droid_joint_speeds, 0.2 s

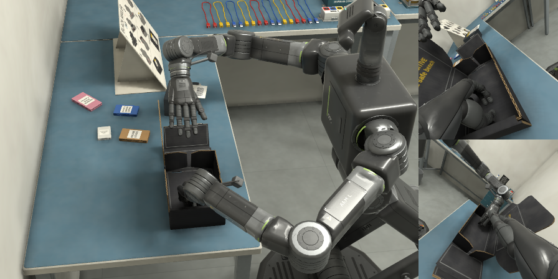R joints 85 39 -63 85 113 -78 -45, 503 -106 159, -2 15 -99, 0 99 15, 28, tips 56 104 74, 26 141 101, 4 153 102, -17 145 98, -40 124 85. L joints 75 42 -73 90 100 -66 -41, 497 117 16, -2 1 -100, -13 99 1, 15, tips 17 -34 122, 23 -63 124, 6 -66 124, -10 -41 64, -21 -40 57. Torso joints 247. Base. Camera 615 1183 1175, -10 -76 -64, -99 12 1

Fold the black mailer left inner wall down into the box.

[0.00, 0.00, 0.00, 0.00, 0.00, 0.00, 0.00, 0.71, 0.000, 0.000, 0.000, 0.000, 0.000, 0.000, 0.000, 0.000, 0.000, 0.000, 0.000, 0.000, 0.000, 0.000, 0.000, 0.03, 0.05, 0.04, 0.03, 0.04, -0.06, 0.00, 0.71, 0.000, 0.000, 0.000, 0.000, 0.000, 0.000, 0.000, 0.000, 0.000, 0.001, 0.000, 0.006, 0.000, 0.000, 0.000, 0.001, 0.000, 0.000, 0.00]
